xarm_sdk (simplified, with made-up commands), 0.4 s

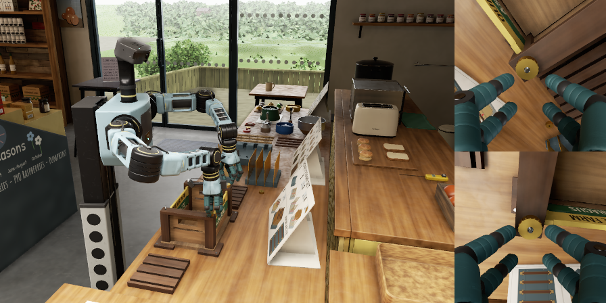R 401 -236 955, 9 0 -100, 12 99 1, 30, tips 19 -23 131, 19 23 131, -19 22 131, -19 -22 131. L 463 38 964, 6 5 -100, -64 77 0, 32, tips 18 24 131, 19 -25 132, -19 -23 131, -19 23 131. Base. Camera 449 -1539 1676, 0 94 -35, 100 0 0
right.set_servo_cartesian([401.3, -235.9, 954.6, 179.6, 5.0, 172.8])
right.set_gripper_position(229)
right.move_thumb(18.6, -22.8, 131.0)
right.move_index(18.6, 23.5, 131.4)
right.move_middle(-18.6, 22.2, 131.3)
right.move_ring(-18.6, -22.4, 131.1)
left.set_servo_cartesian([463.2, 37.6, 964.4, -179.9, 4.7, -140.0])
left.set_gripper_position(246)
left.move_thumb(18.2, 23.6, 131.0)
left.move_index(18.6, -25.0, 131.5)
left.move_middle(-18.6, -23.1, 131.2)
left.move_ring(-18.6, 22.7, 131.0)
base.move(0.0, 0.0, 0.0)

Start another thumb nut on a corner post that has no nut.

right.set_servo_cartesian([455.4, -221.4, 962.5, 180.1, 1.6, 172.8])
right.set_gripper_position(230)
right.move_thumb(18.8, -23.2, 131.7)
right.move_index(18.6, 22.9, 131.5)
right.move_middle(-18.6, 23.0, 131.6)
right.move_ring(-18.6, -23.0, 131.5)
left.set_servo_cartesian([498.2, 114.3, 986.5, -179.3, 1.0, -114.8])
left.set_gripper_position(239)
left.move_thumb(18.3, 23.7, 131.1)
left.move_index(18.6, -24.3, 131.6)
left.move_middle(-18.6, -23.9, 131.1)
left.move_ring(-18.6, 22.9, 130.6)
